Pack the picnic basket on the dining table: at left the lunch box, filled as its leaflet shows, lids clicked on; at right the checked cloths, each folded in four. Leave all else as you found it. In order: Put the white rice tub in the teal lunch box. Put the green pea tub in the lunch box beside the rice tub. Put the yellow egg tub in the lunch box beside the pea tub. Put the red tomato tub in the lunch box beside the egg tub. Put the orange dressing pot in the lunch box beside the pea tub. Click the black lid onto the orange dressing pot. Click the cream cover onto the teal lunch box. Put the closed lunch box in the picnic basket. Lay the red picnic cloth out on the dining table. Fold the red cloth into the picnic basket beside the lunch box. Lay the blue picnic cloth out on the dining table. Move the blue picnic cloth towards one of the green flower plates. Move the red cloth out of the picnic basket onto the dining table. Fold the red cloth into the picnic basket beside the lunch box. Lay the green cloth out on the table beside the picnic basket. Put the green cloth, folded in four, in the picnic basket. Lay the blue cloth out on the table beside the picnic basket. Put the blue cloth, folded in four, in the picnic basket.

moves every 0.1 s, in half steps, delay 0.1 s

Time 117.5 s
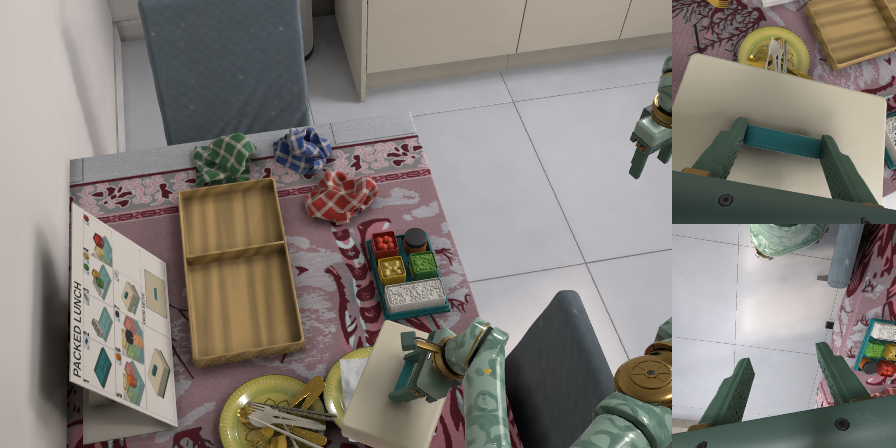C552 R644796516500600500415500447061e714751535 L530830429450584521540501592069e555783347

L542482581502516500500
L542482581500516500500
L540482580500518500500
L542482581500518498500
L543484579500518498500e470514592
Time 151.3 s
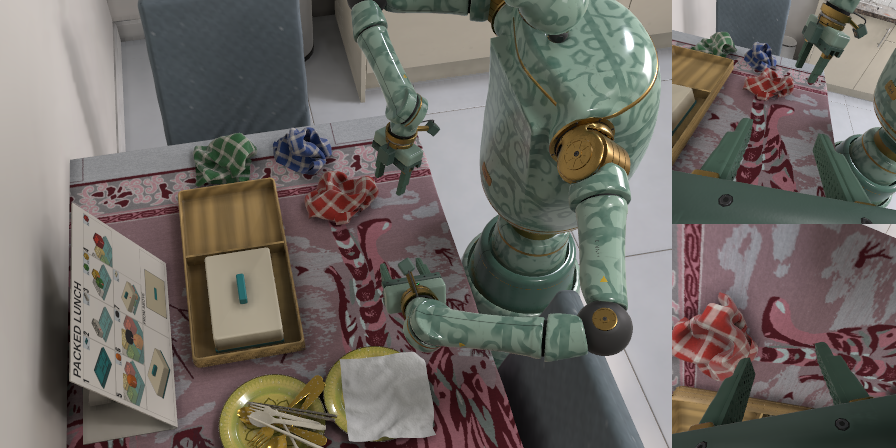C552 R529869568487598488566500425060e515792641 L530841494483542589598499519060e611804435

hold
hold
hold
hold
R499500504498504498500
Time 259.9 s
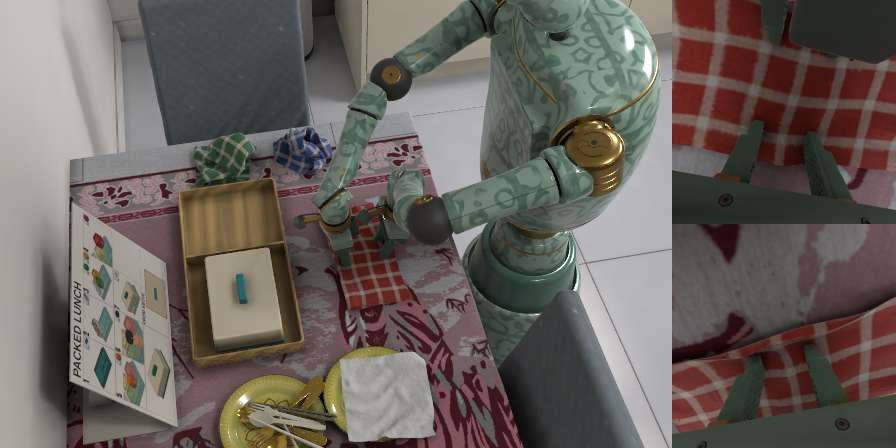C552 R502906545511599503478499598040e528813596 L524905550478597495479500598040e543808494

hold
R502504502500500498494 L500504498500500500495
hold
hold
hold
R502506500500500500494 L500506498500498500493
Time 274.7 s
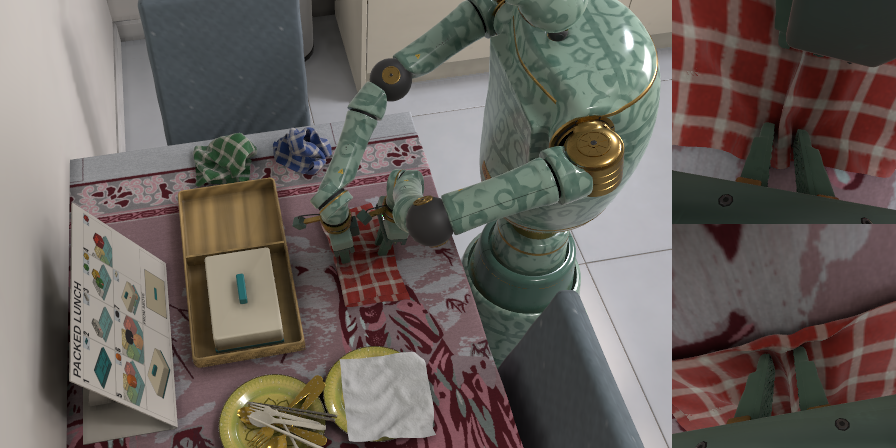C552 R503906544512599503478499598020e528813595 L524905550478597496479500598020e543808494

L500500500
hold
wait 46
R502498500500500500510 L500500500500500500510
hold
R500500500
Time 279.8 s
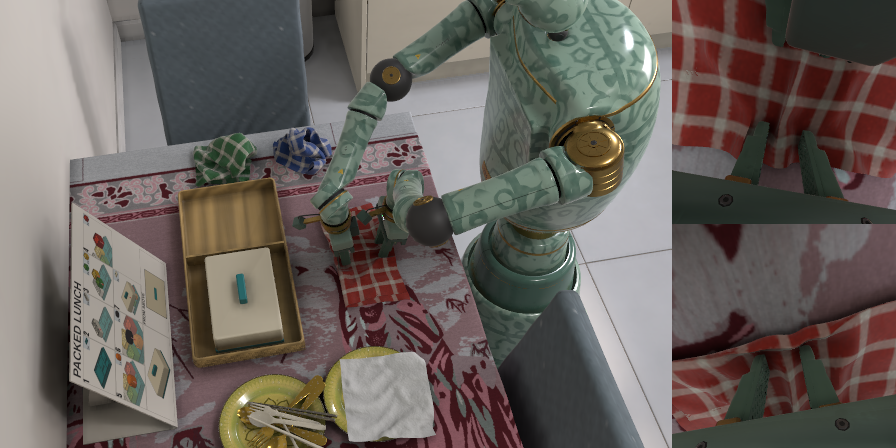C552 R503906544512599503478499598040e528813596 L524905550478597496480500598040e543808494

hold
R500500500500500500510 L502500500500500500510
hold
hold
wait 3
R502502500 L500502500
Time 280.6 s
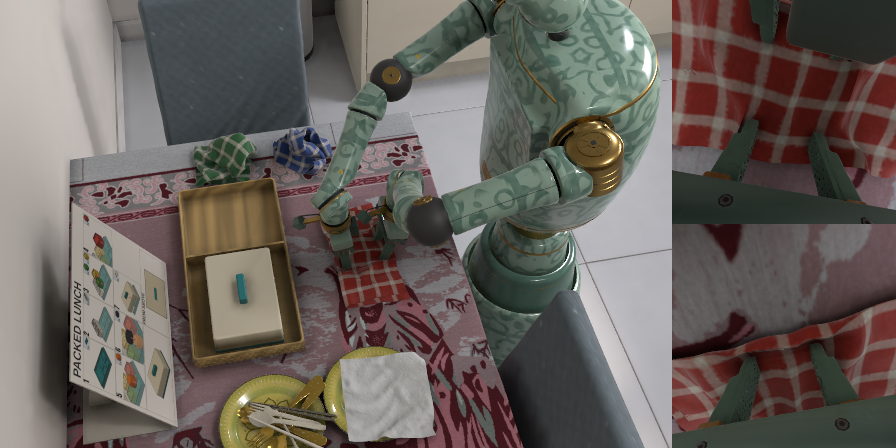C552 R503906544512599503478499598050e528813595 L524905550478597496480500598050e543808494

R502508500 L498508500
R502510500 L498510500
R502514500 L498512500
hold
R502516500 L498514500
L498514500500498500500
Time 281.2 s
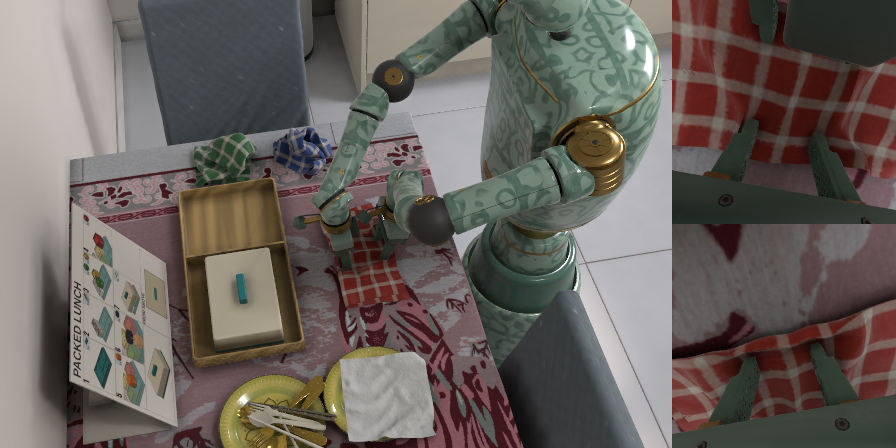C552 R503906544511599503478499598050e529814595 L524905550478597495480500598050e543808494

hold
L498514500500500500500
hold
hold
R502516500498500500492 L496514499500500500492
R502514500
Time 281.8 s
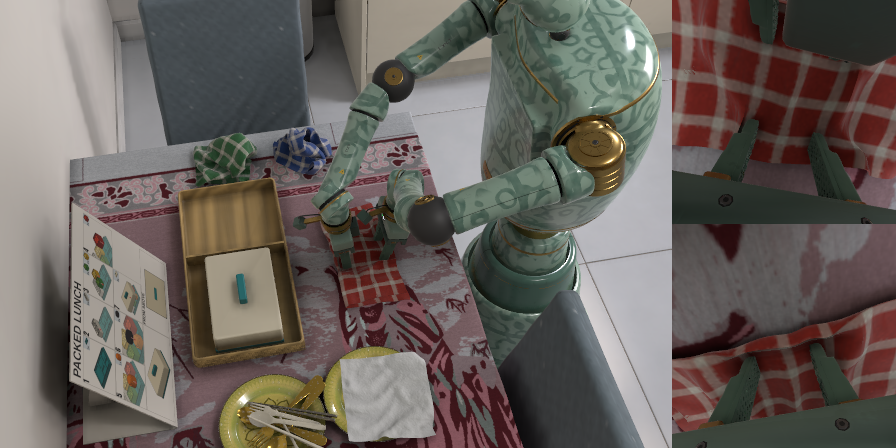C552 R503906544511599503478500598044e528814595 L524905550477597495480500598043e543809494

R504514501500500498500 L498514498
hold
R504516501500500498493 L498516498500498500493
hold
L498514498
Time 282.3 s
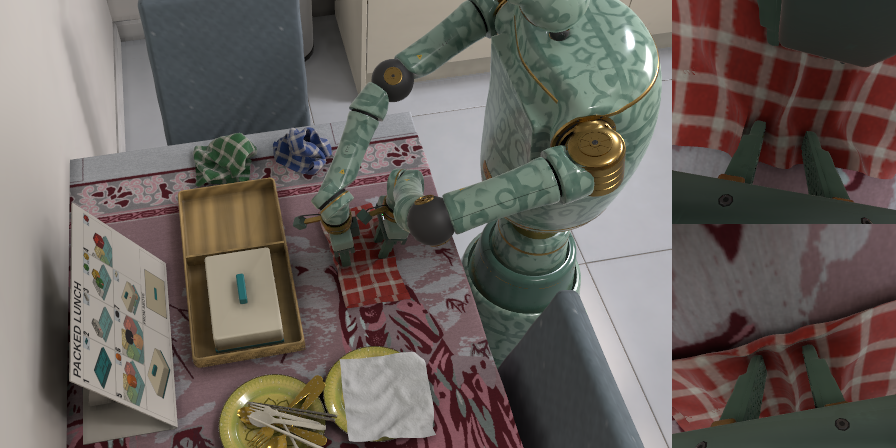C552 R503906544511599503479499598037e528814595 L524905550477597495479500598037e543809495

hold
R502514500500500498493 L498516498500500498493
hold
R503516503
hold
R503516503500500498493 L498514498500500500493
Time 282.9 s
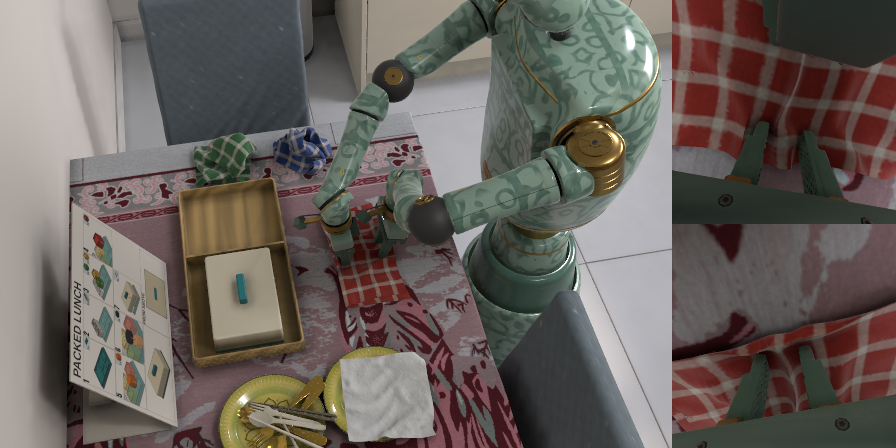C552 R503906544511599503479499598031e528814595 L524905550478597495479500598031e543809494

hold
L498516498
hold
R504516501500500498492 L498516498500500500492
hold
hold
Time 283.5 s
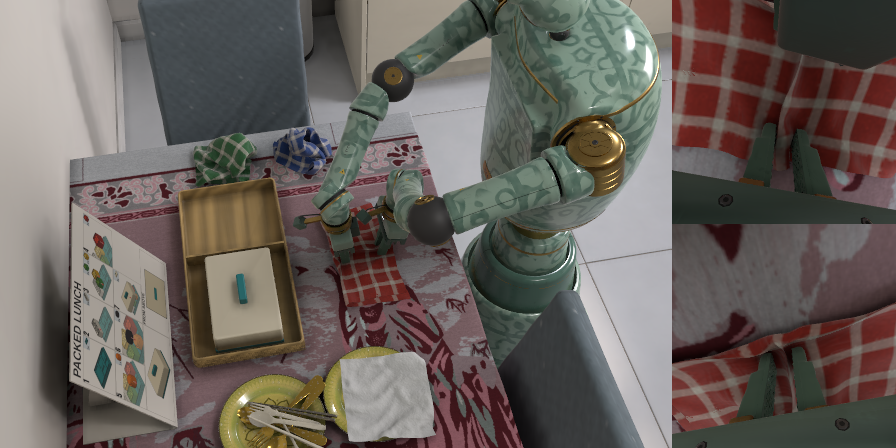C552 R503906544511599503479499598018e528814595 L524905550477597495479500598018e543809495

hold
R503516503498500498493 L498516498500500500493
hold
R503516503500500498500
hold
R503516503500500498496 L501514496500500498495
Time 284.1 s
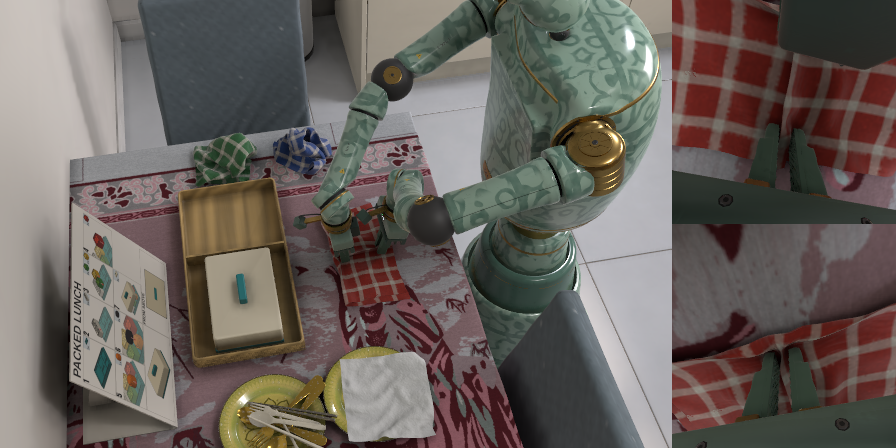C552 R503906544511599503479500598012e528814595 L524905550477597495479500598012e543809495

L498516498
L500516498500500500503
hold
L500516498500500500495
hold
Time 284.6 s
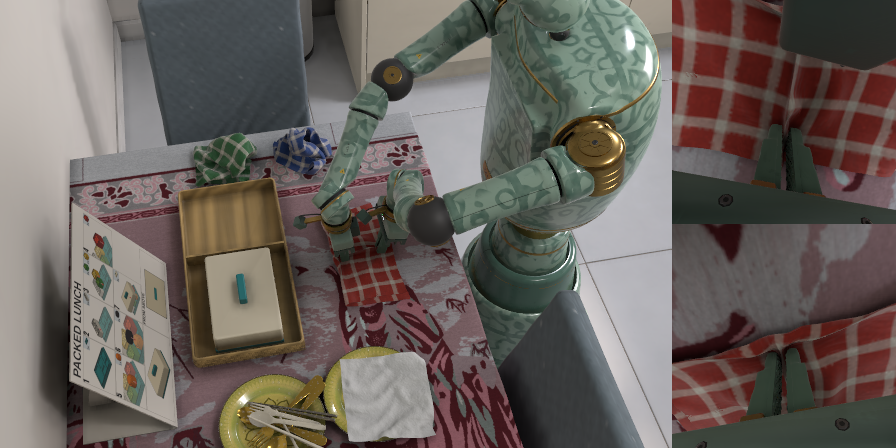C552 R503906544511599502479500598007e528814596 L524905550477597495479500598006e543809494

hold
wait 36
R504518501
hold
R503516503 L498518498
L498518498500500498500
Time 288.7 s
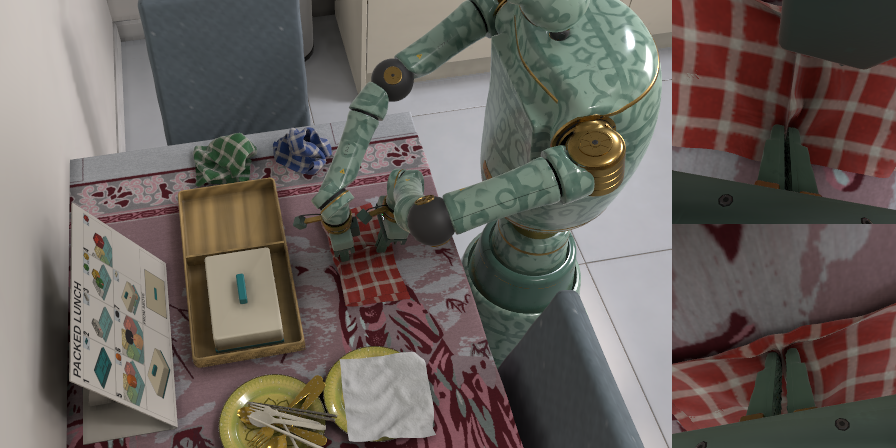C552 R503906544510599503479500598007e528814595 L524905550477597495479500598002e543809494

L500516498
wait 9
R504518501
hold
hold
R502510500 L498510498
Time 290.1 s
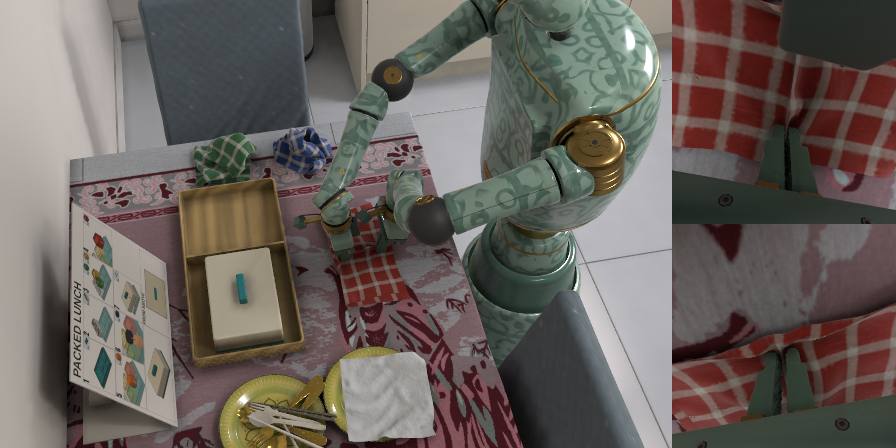C552 R503906544511599503479500598007e528814595 L524905550477597495479500598002e543809494

R500504502 L497504497
R496502499500500498500 L493502496
R492500498500500498495 L487500495
R488500498 L483500494
R484502497 L481502494
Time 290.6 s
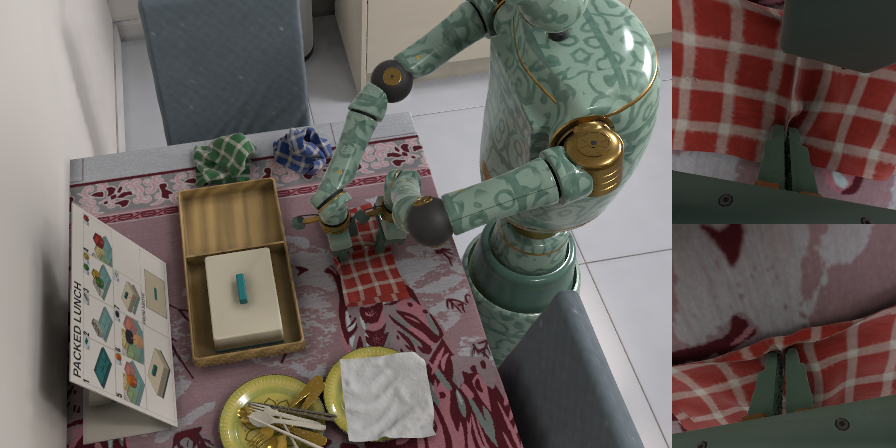C552 R501906544512599503479500598002e529814594 L522905549478597495479500598002e543808494

R483502494 L480502496
R484504497 L482502496
R490504498 L488502498
hold
hold
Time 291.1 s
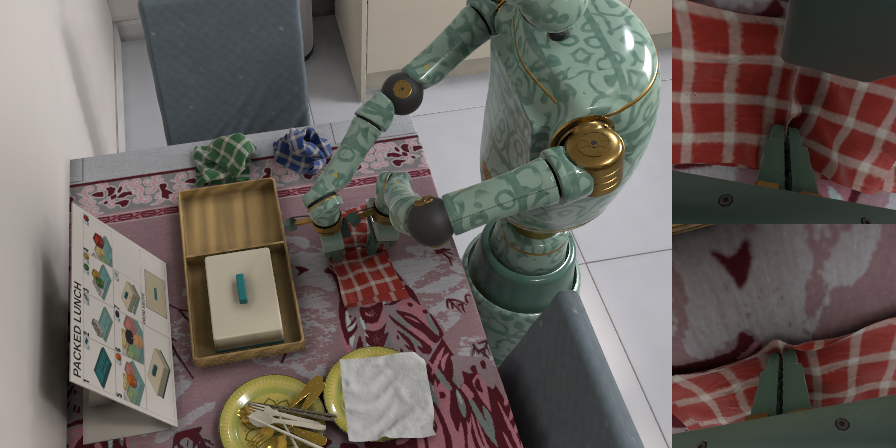C552 R498906543512599503479500598002e534818588 L518905549478597495479500598002e543808494

hold
hold
R500496502 L500494500
R500488502500500502525 L500488500500500500524
R500482500 L500484500
R504482501500500500524 L503482503500500502532
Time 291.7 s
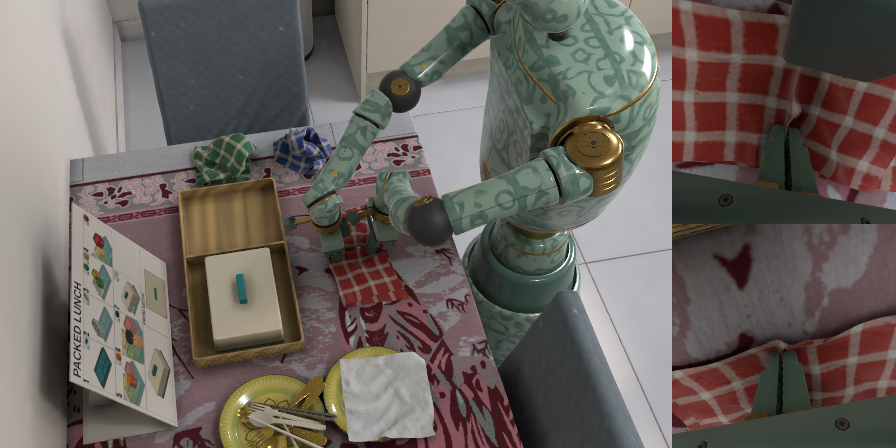C552 R497905543511599503479499598027e531814592 L518904548478597495479500598021e543807493

R502488500 L511486504499500506500
R502492500498500502508 L519492506498500512509
R502496498497500503500 L525496509497498516500
R500498500499500504504 L527498510496498518503
R500504500499500504500 L523504507495500513500e505526503
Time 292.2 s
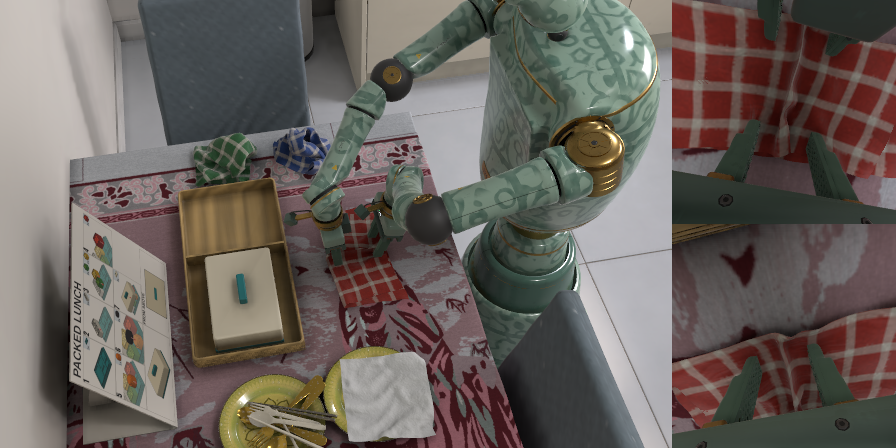C552 R498902543510600502479500598050e528812594 L522901550469595494478499598050e543807494

R500508500 L516510503496500507500e511532498
R500514500 L506516501499500504500e511532496
R502516500 L502518500500500502500e511528496
R504512501 L500512500e507518497
R500504502 L500504500
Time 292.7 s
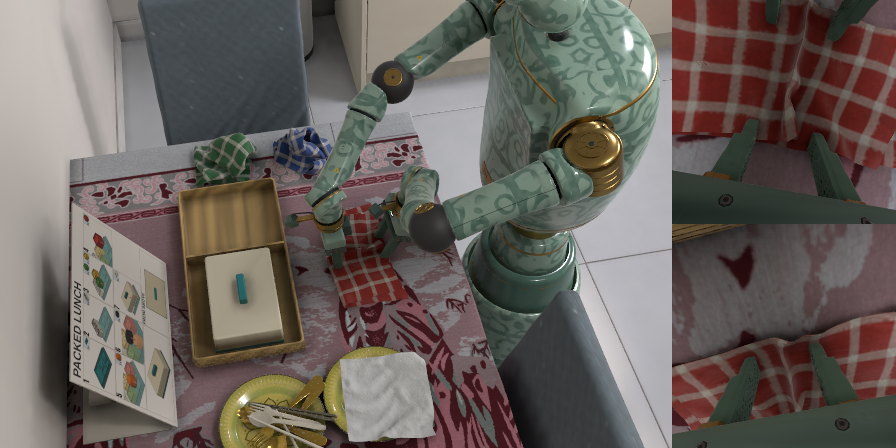C552 R498905543508600502479500598050e529814594 L524904551464593492478500598050e545814494

hold
R500500500
hold
hold
hold
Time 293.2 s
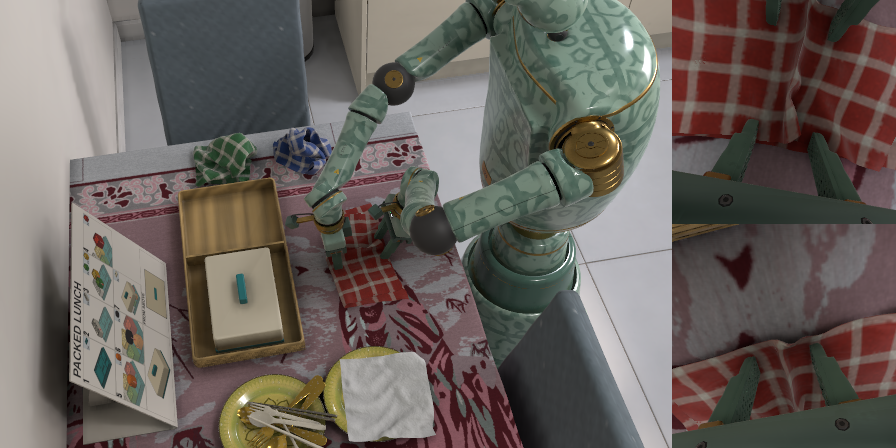C552 R498906543508600502479500598050e529814593 L524905551464593492479500598050e545814493

R502502500 L500502500
R502504500
R502504500 L500504500
R502504500 L498504500
R502506500 L498506500
hold
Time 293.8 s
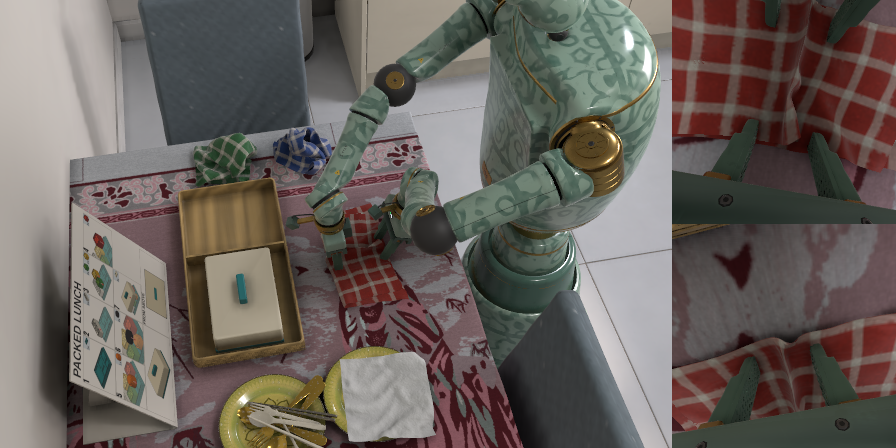C552 R498906543508600502479500598050e530815593 L524905551464593492479500598050e545814494

R502506500
hold
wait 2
L500496500501502506500
L500492500499504512500e509514488
L504494501499504516500e517530485
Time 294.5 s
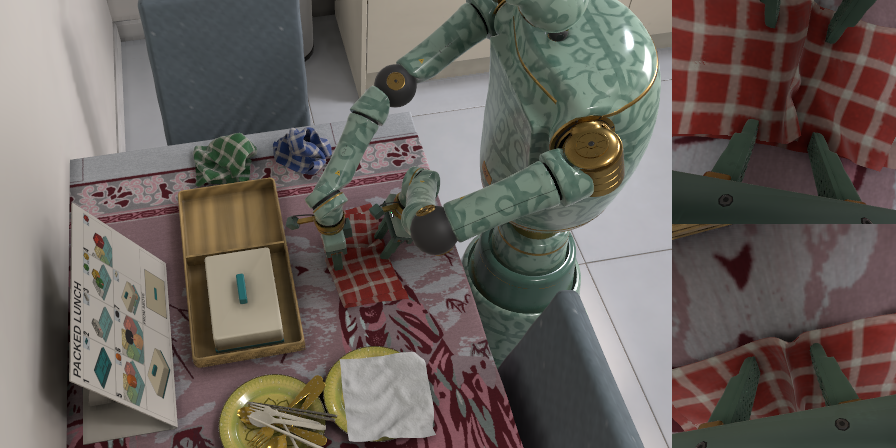C552 R498906543508600502479500598050e530815593 L524904551460591492480500598050e546816493

L508498502498504518500e523540487
L506502501497504516500e521536490
L504506501
Le509514498
hold
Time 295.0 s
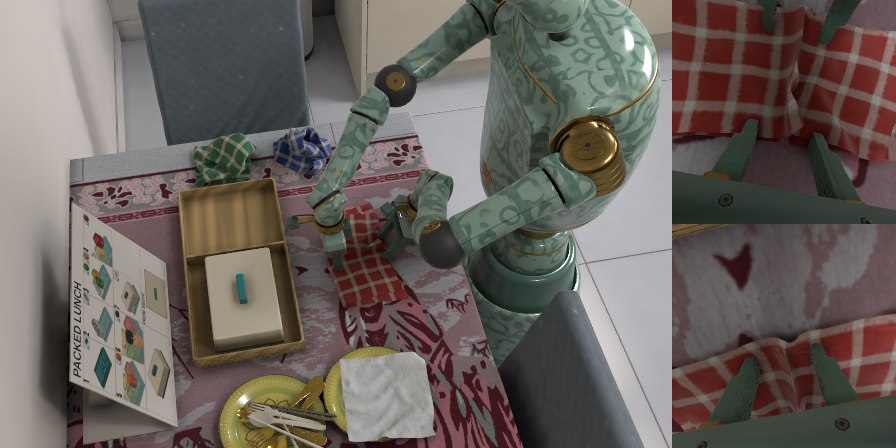C552 R498906543508600502479500598050e530815593 L525905551451587491482500598050e550823491

hold
hold
hold
L500502500
L500504500
L500506500
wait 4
R502506500500500500490 L500506500502500500490
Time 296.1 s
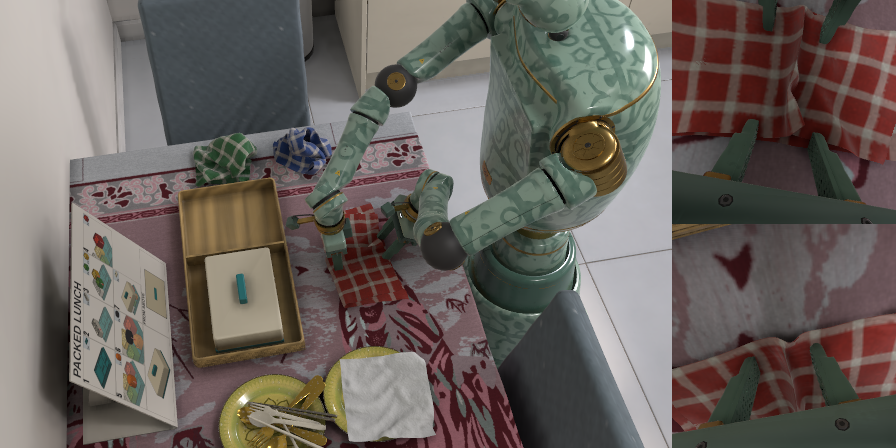C552 R498906543508600502479500598050e530815593 L525905551451587491482500598050e550824491

R502506500500500500490 L500506500502500500490
hold
L500506500500500500503
R502506500498500498494 L500506500502500500495
hold
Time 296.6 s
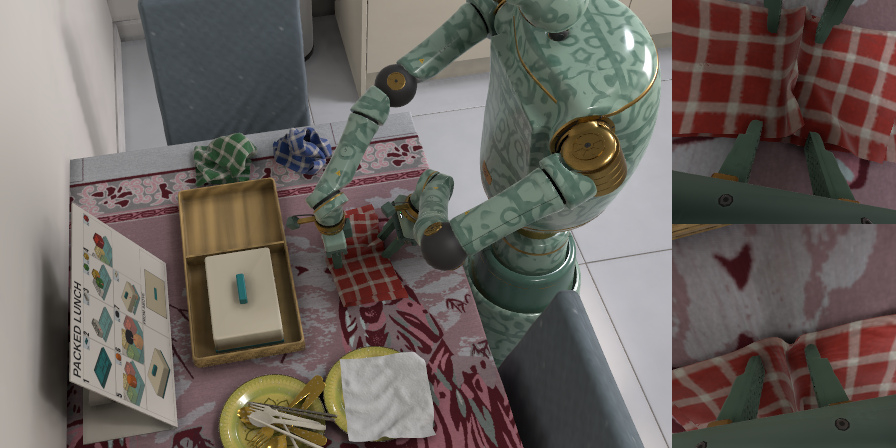C552 R498906543507600502479500598036e530815593 L525905551450586491482500598036e550824491

L500506500502500498500
hold
R502506500500498500492 L500506500500500498490
L500506500502500498490
L502506502502500500503
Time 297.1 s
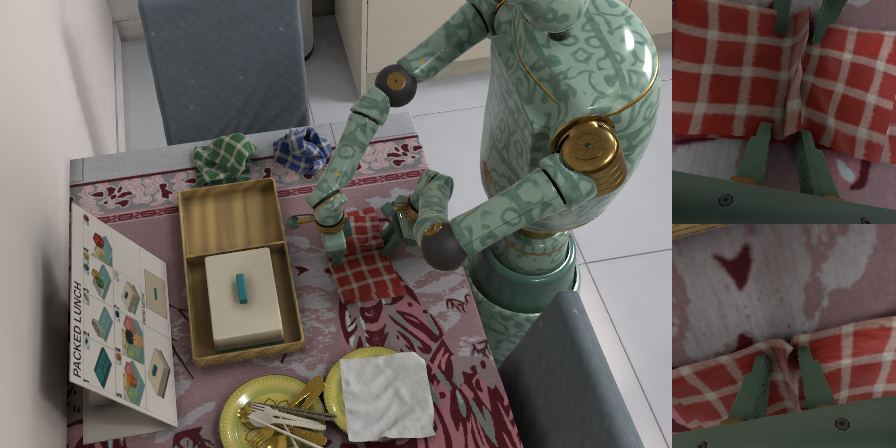C552 R498906543507600502478499598028e530815593 L525905551450586491482500598026e550824491

hold
R502506500498500498492 L500506500500500498490
L500506500502500498490
R502506500500500500500
hold
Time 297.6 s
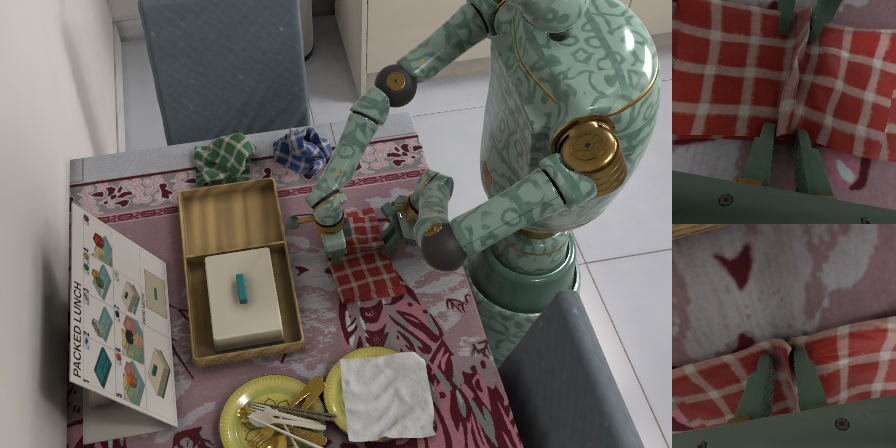C552 R498906543508600502479500598020e530815593 L525905551450586491482500598019e551824491

R502506500500500500493 L502506502500500498494
hold
hold
hold
R502506500500500498494 L502506502502500498494
hold
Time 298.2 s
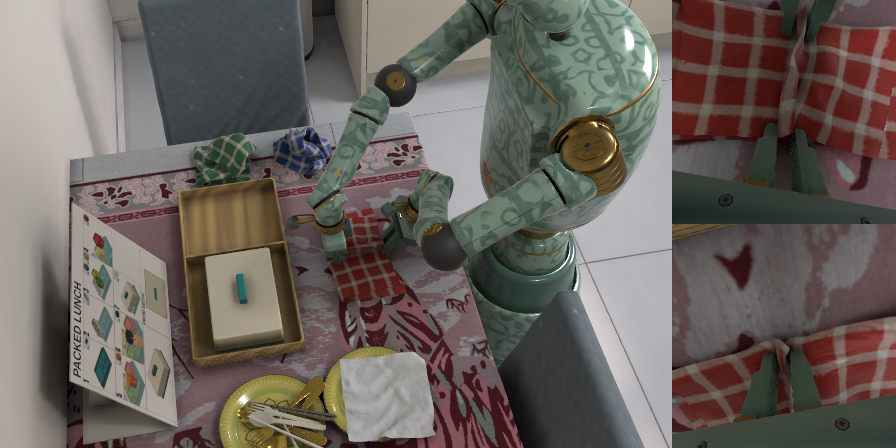C552 R498906543507600502479500598006e531815592 L525905551450586491482500598007e550824491

hold
hold
R502506500500500500495
hold
hold
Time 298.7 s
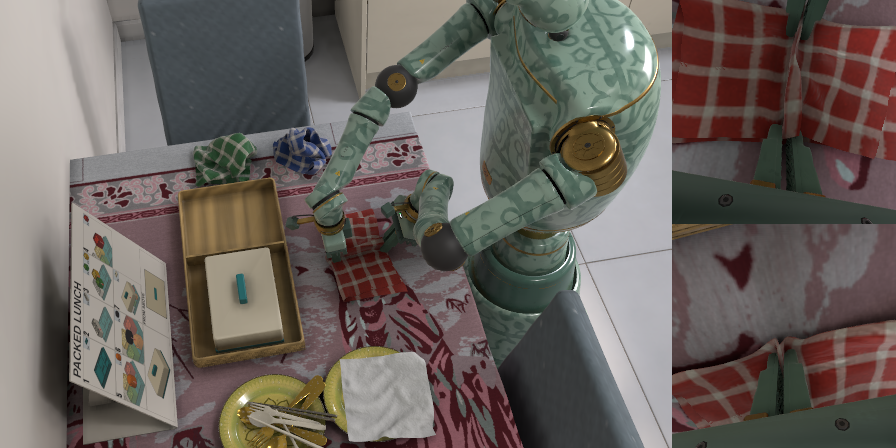C552 R498906543508600502479499598003e531815592 L525905551450586491482500598007e551824491

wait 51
R502500502 L502500502
R502492502 L500492502
R502480500 L500482500500500500495
R502470500 L500474500
R502468500 L500470500
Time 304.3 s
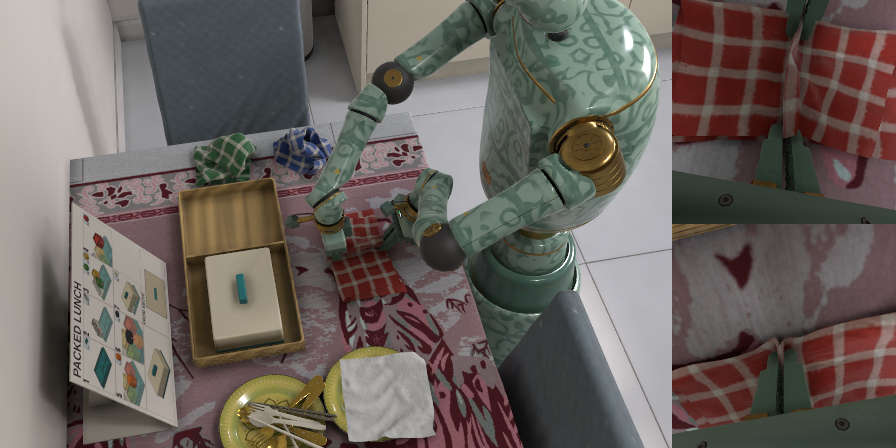C552 R498904543508600502479500598003e528811595 L525902551451587491482500598002e550822490

R500468500 L498470500
R500468500 L500472500e491480494
R502470500 L500472500e491480496
R502476502 L500476500e495484497
R500482502 L498484500500500500500
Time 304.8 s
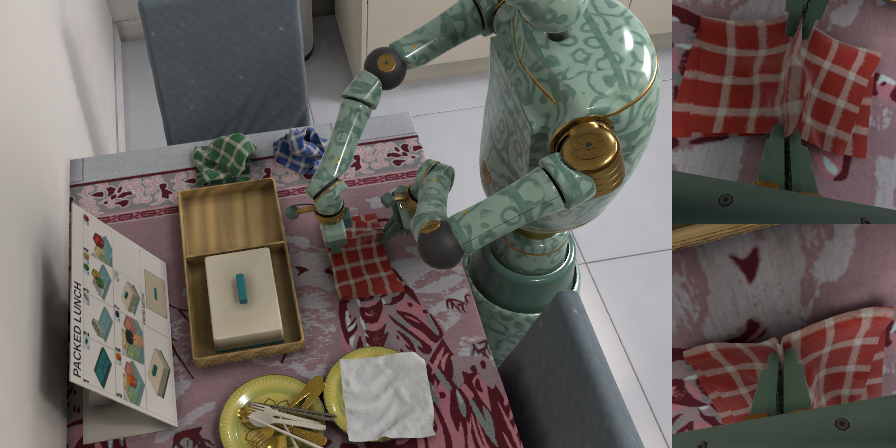C552 R498896543508600502479500598003e524805598 L525895551451587491482500598002e548818488

R500490500 L500492500
hold
hold
R502498500
hold
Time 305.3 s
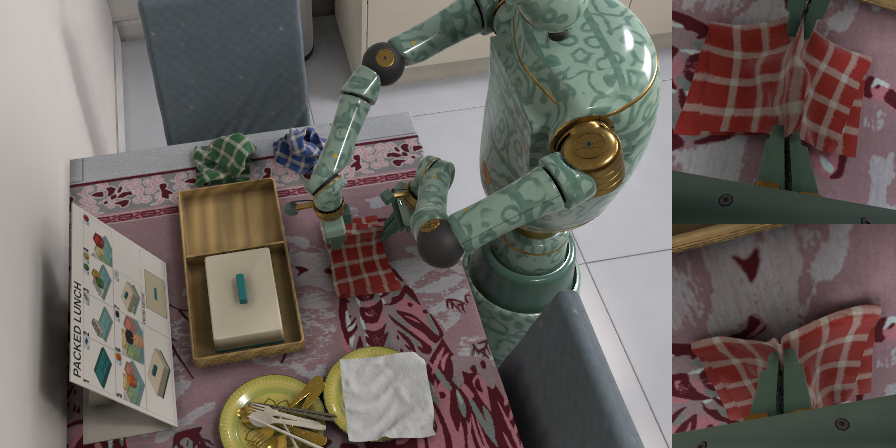C552 R498894543508600502479500598003e524804598 L525893551451587491482500598002e548817488

hold
hold
R500494500 L500492500
R500486500 L500484500
R500476500 L500476500
R500468502 L502470500
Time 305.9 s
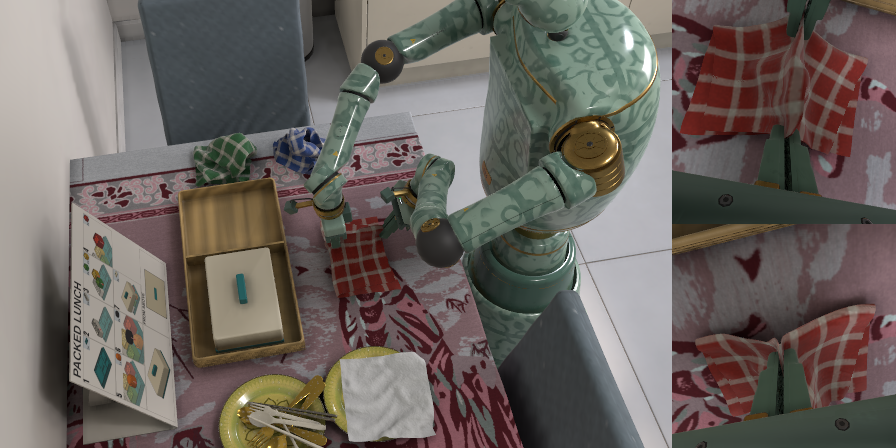C552 R498891543508600502479500598003e523802599 L525890550451587491482500598002e548816488

R500460502 L502462500500498498500
R499454504498502500500 L500456498
R497448503498504500500 L499450496500502500500
R493444505500506500500 L495446495500506500500e490458488
R491448504500510502500 L491448492498508500500
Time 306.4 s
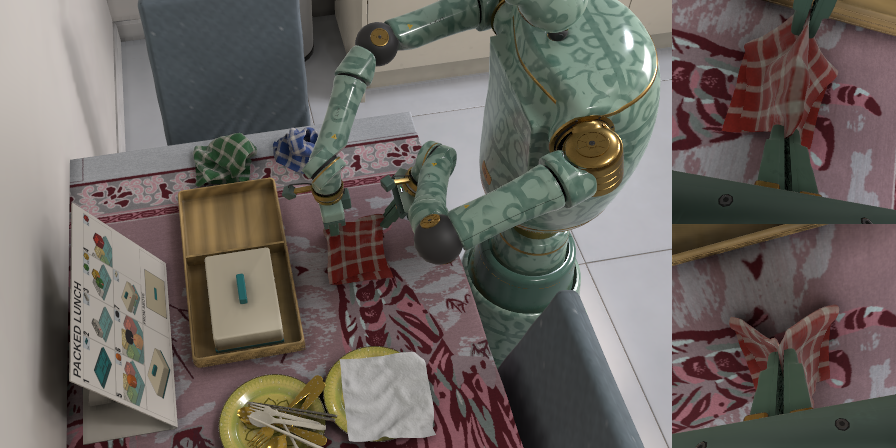C552 R496878544507600501481501598003e520792603 L524878550451587492484499599002e546808485

R488452508500514502500 L490452492498512500500
R486456509497518503500 L486458491498516502500
R484462509497522503500 L482462488498520502500
R481468510497526505500 L479468485495526503500
R477472512497530505500 L475470482495530503500
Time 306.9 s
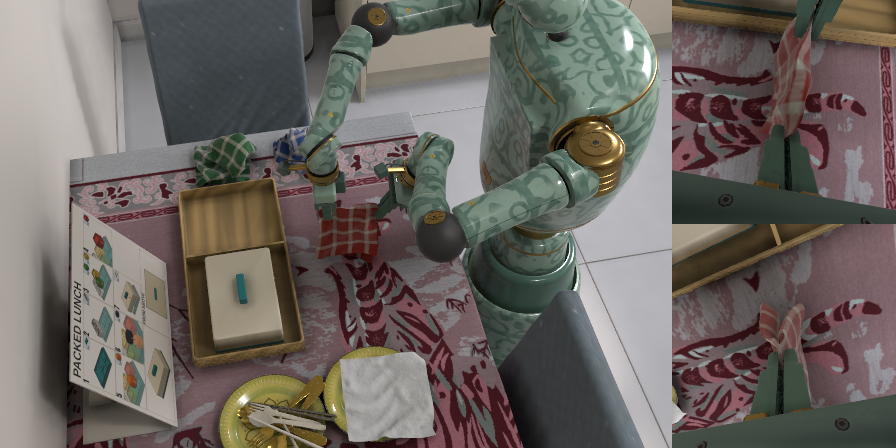C552 R492868546503600498500502600003e518784609 L520867547449586498500502600002e547799478

R477474512497530505500 L475474482497530503500
R477474513496530507500 L473474482497530503500
R477476513496530507500 L473476482495530505500
R477480512494530507500 L471478484493530505500
R477480512494530507500 L471480484493530505500
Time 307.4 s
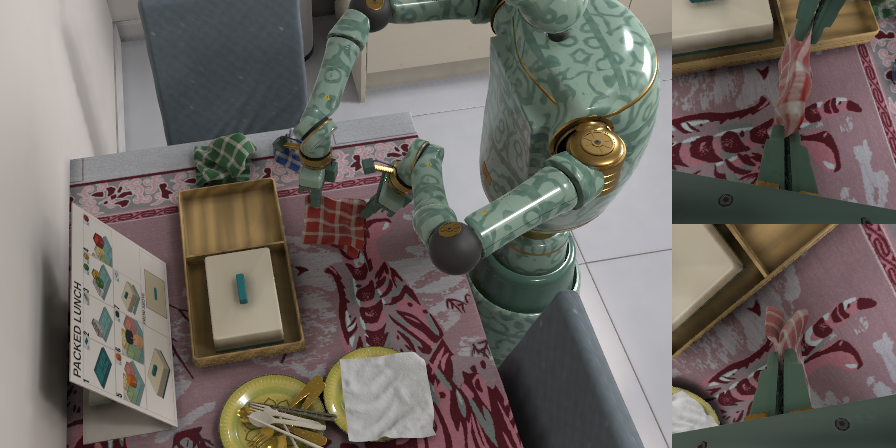C552 R486861550496600494527507596003e516780615 L512861542448585509528507596002e552794468

R479482512494530507500 L471482484491530502500
R481484512492530507500 L468484485491530504500
R481486512492530509500 L466486487491528504500
R481488512492530509500 L466488487489528504500e506478493
R479488512492530509500 L466488487489528504500
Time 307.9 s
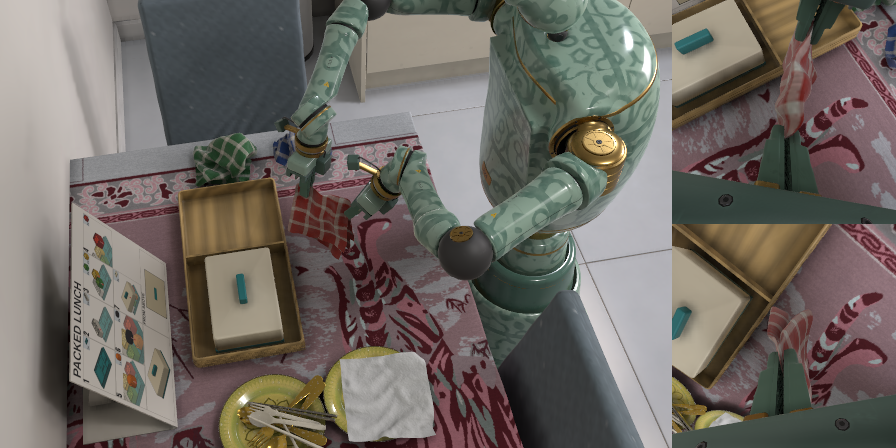C552 R480857553486598489552516584003e516777620 L503857538448584516552516584002e555789463

R481490512490530508500 L466490487489528506500
R481492510490530508500 L464490486487528505500
R481492510490528508500 L464492488487528505500
R483492511490528508500 L463492490487528505500
R484494509488528508500 L463492490485528505500
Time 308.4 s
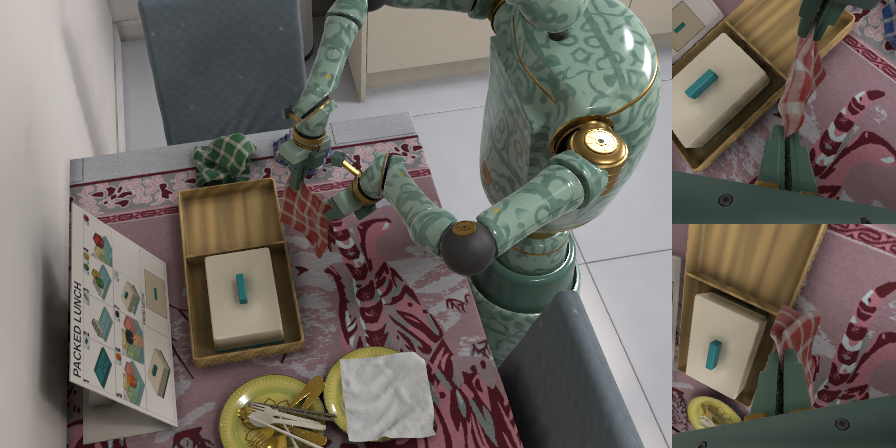C552 R475855556475596486570528565003e516775625 L493855535449584519570528565002e555786463

R484496509488528508500 L463494490484528507500
R486498507488528510500 L463498492484526507500
R486498507486528509500 L463498492482526506500
R486498507486528509500 L461498492482526506500
R486498507486528507500 L461498492482524506500
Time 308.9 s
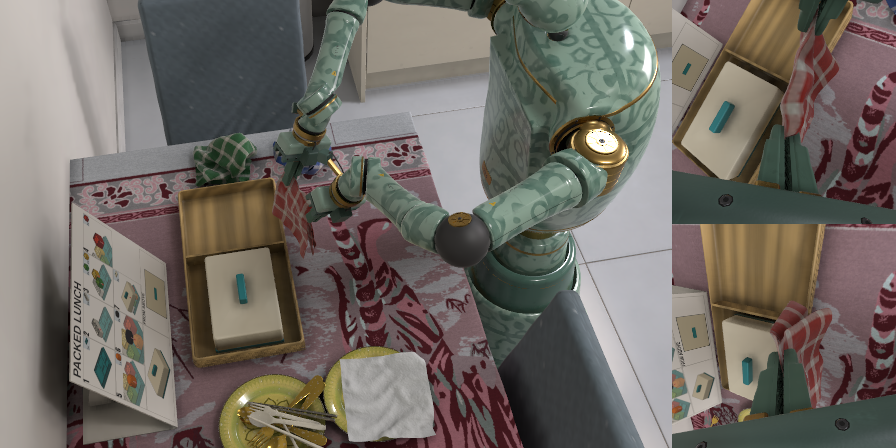C552 R471855558462591482582542539003e515776630 L482855532449584519583541538002e552785467

R487498505488524508500 L465498493484522507500
R491498504488522508500 L471498494486520507500
R493500505491518506500 L477498495489516506500
R493500505493514505500 L480498496491514504500
R495500503495510503500 L484498497493510505500
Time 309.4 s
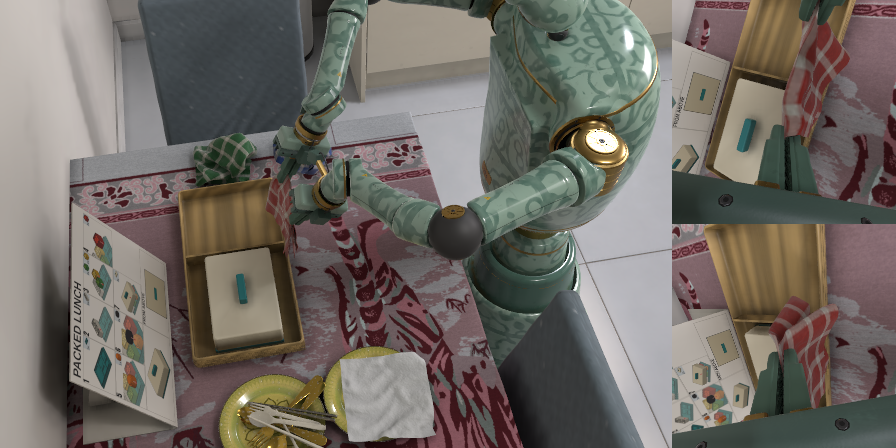C552 R468855559455587481585549521003e515777632 L475854531448583518585548521002e550785470

R498498502495508503500 L488500498495508503500
hold
R500498502
R500498502500502500500 L502498500
L502498500498500500500
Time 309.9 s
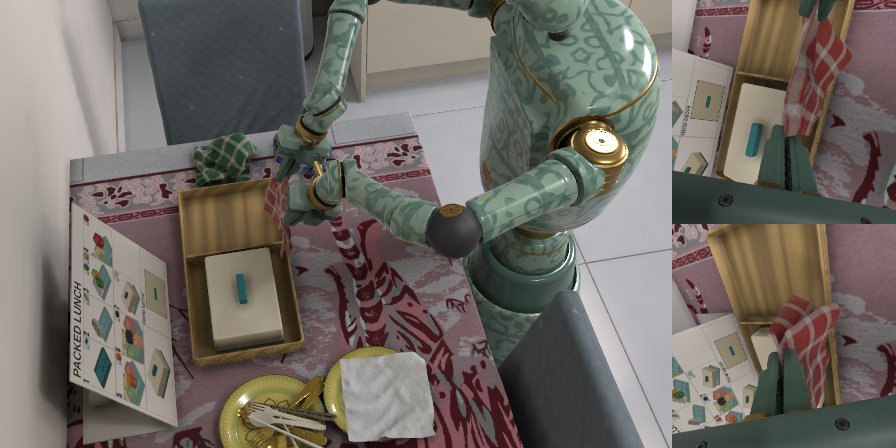C552 R467855559453586481585550517003e515777632 L473855531448583519585550517002e550785471

hold
hold
hold
hold
hold
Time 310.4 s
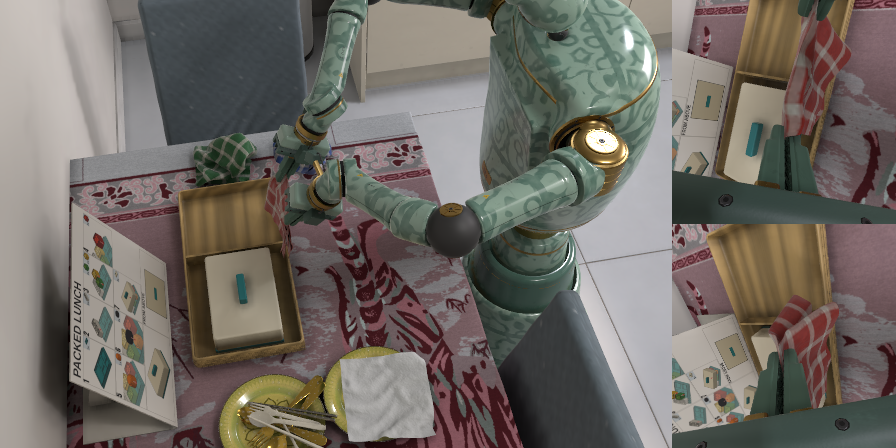C552 R467855559453586481585550517003e515777632 L473854531448583518585550517002e550785471

R502498502
hold
hold
hold
hold
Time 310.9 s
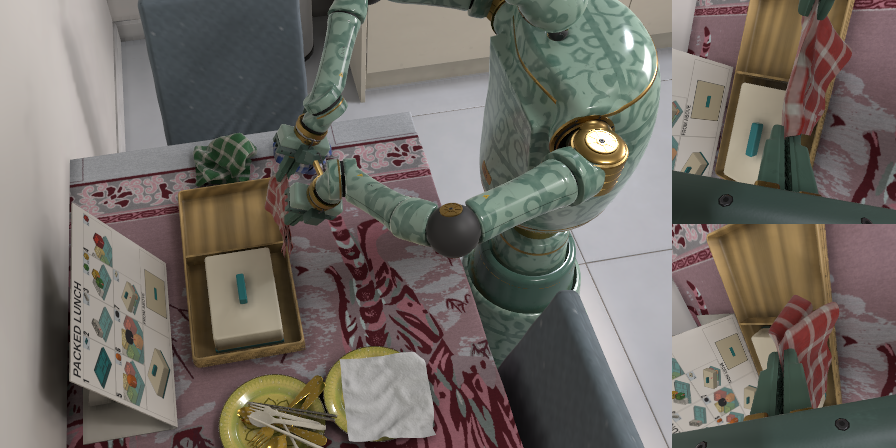C552 R467855559453586481585550517003e515777632 L473854531448583518585550517002e550785471

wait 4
B501497500
B503485500
B506470500
B509458500
R498500508 B510452500
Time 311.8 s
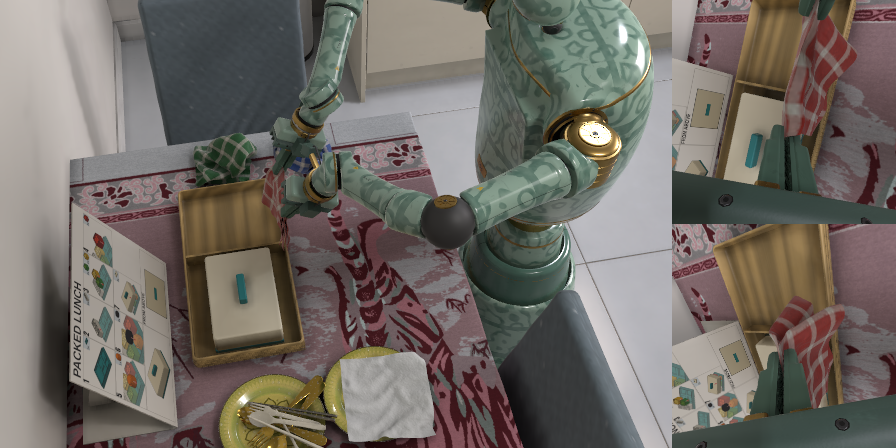C552 R463855570453586482585550517003e511777643 L469854542448583519585550517002e545785482

B509456500
B507466500
B504481500
hold
hold
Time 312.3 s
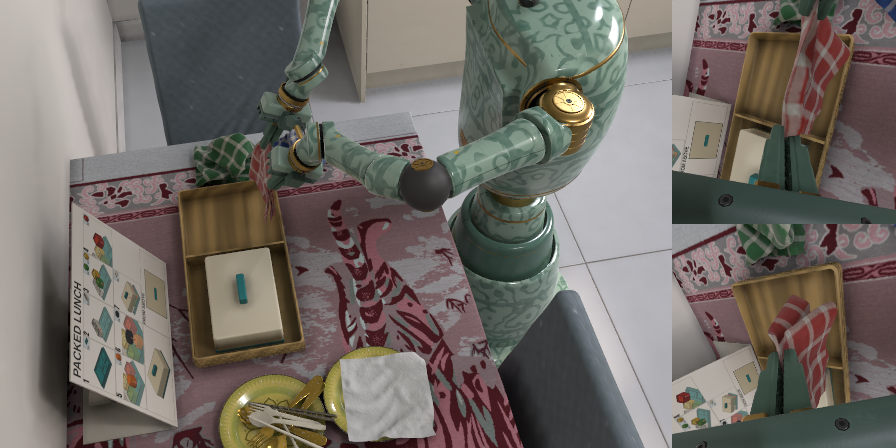C552 R457855584453586481585550517003e505777657 L463855556448583518585550517002e539785495

hold
hold
hold
hold
R502498498
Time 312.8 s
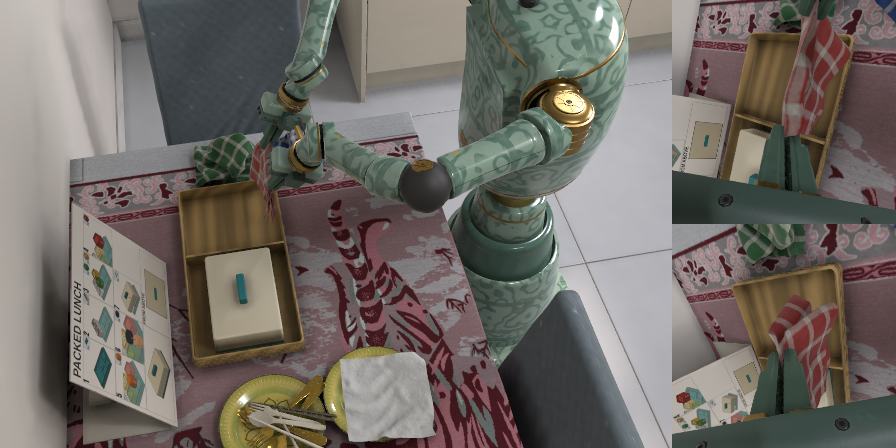C552 R457855584453586481585550517003e505777657 L463855556448583518585550517002e539785495

hold
hold
hold
hold
hold
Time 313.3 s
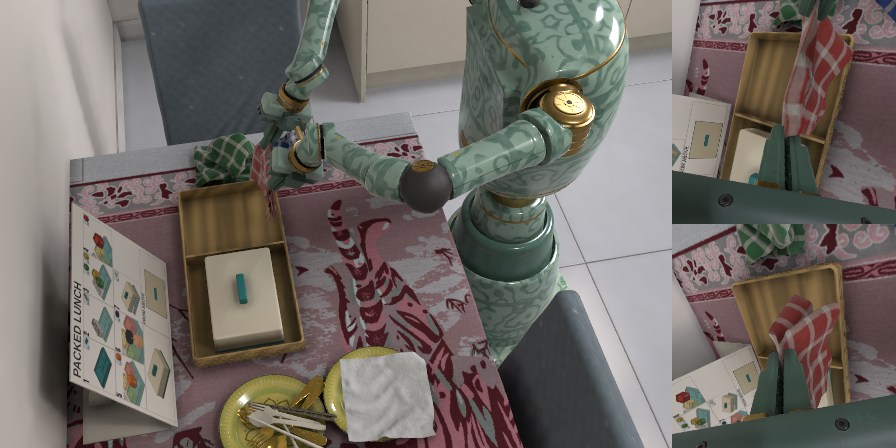C552 R457855584453586481585550517003e505777657 L463854556448583518585550517002e539785495

hold
hold
hold
hold
hold
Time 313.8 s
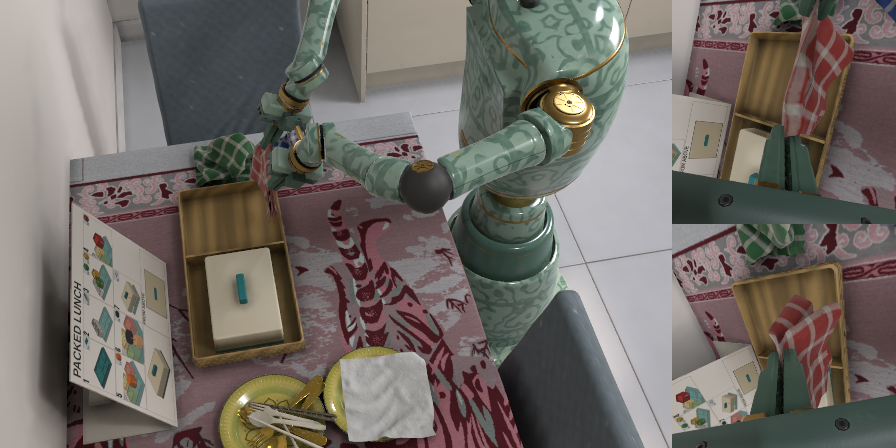C552 R457855584453586481585550517003e505777657 L463854556448583518585550517002e539785495

hold
hold
R486500499499500506500 L486500497499500506500
R470502498498500510500 L470502496498500510500
R452506496497502516500 L452506494495500515500
R438506495495502522500 L438506493493500521500
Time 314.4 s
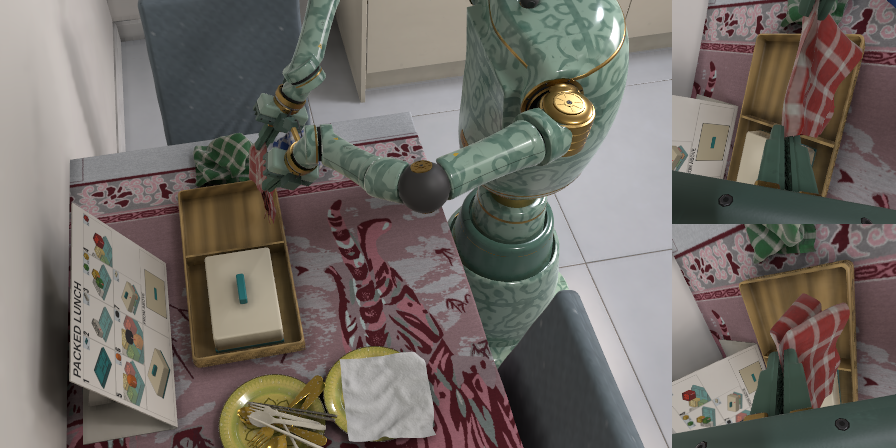C552 R451855583448583480582555516003e505780655 L457855555443580517582555516002e538787497

R432506494495500525500e497546493 L432506492493500525500
R432504494495500525500e499546494 L433508490495498525500
R436508495495500523500e501538486 L437510491495498523500
R438512493496500520500 L441512490496500520500
R445518490496500518500 L446516486494500517500
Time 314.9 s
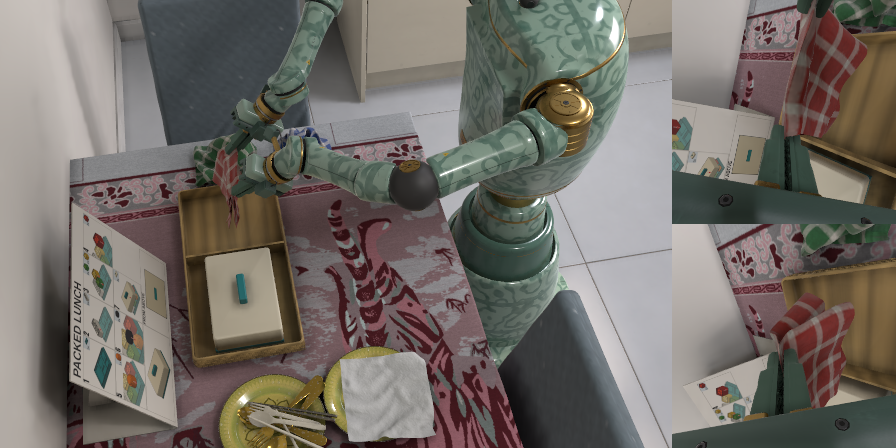C552 R433858581433570477569571514003e505790651 L439858553428568514569571513002e534795506

R449520491497502516500 L448520487497498516500
R451520492497502516500 L450522487497498516500
R451520492497500516500 L452522486497500514500
R457522493497500514500 L458522487495500513500
R464524494498500512500 L466524489496498511500
